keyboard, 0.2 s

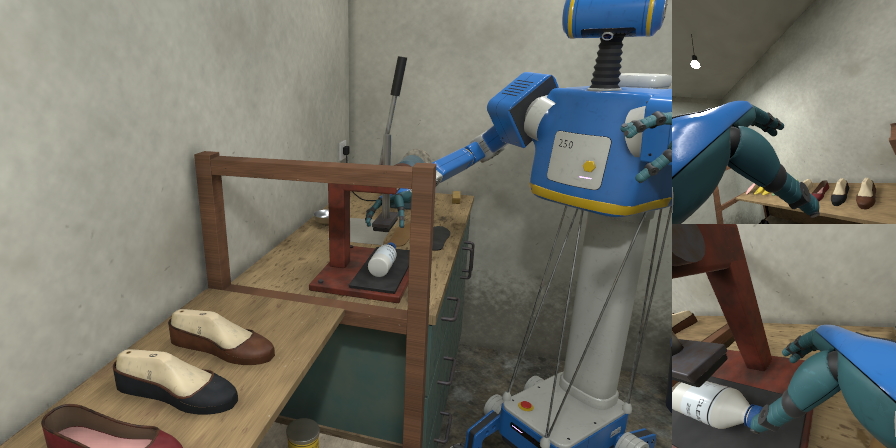R 146 505 1491, -25 65 -71, -95 0 32, 91, tips 15 -6 124, 21 100 126, 4 100 126. L 509 169 846, -85 50 17, 52 77 36, 96, tips 15 12 123, 21 -106 124, 4 -106 125. Base. Camera 632, 0 32 95, 100 1 0

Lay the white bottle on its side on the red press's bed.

R> x1
